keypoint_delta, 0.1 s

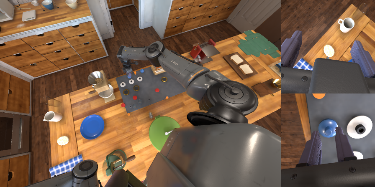R -116 794 514, 0 100 0, 52 0 -86, 28. L -624 406 -151, -58 70 41, 58 0 82, 94. Base. Head -54 69. Camera 1768, 0 93 36, 100 0 0

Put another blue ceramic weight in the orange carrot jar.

R500516500500500500500500500 L500500500 B500500500 E501500
